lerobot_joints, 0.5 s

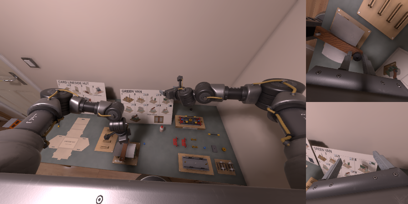R joints 81 31 -103 108 -17 -50 -73, 645 -74 330, 78 36 -50, 42 -91 0, 94. L joints 70 29 -108 114 -71 -27 99, 375 195 116, 0 0 -100, 96 27 0, 32. Torso joints 935. Base. Camera 128 3 807, 64 3 -76, 4 -100 0
{"right_j1.pos": 81.0, "right_j2.pos": 31.0, "right_j3.pos": -103.4, "right_j4.pos": 108.1, "right_j5.pos": -17.3, "right_j6.pos": -50.3, "right_j7.pos": -72.9, "right_grip.pos": 85, "left_j1.pos": 70.0, "left_j2.pos": 29.3, "left_j3.pos": -107.9, "left_j4.pos": 114.2, "left_j5.pos": -71.0, "left_j6.pos": -27.0, "left_j7.pos": 98.8, "left_grip.pos": 29, "t1.pos": 934.9, "forward.pos": 0.0, "left.pos": 0.0, "turn_left.pos": 0.0}

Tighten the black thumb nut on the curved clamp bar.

{"right_j1.pos": 81.0, "right_j2.pos": 31.1, "right_j3.pos": -103.4, "right_j4.pos": 108.1, "right_j5.pos": -17.3, "right_j6.pos": -50.3, "right_j7.pos": -72.9, "right_grip.pos": 85, "left_j1.pos": 71.3, "left_j2.pos": 28.9, "left_j3.pos": -110.1, "left_j4.pos": 114.3, "left_j5.pos": -69.1, "left_j6.pos": -26.7, "left_j7.pos": 119.9, "left_grip.pos": 0, "t1.pos": 934.5, "forward.pos": -0.1, "left.pos": 0.0, "turn_left.pos": 0.0}
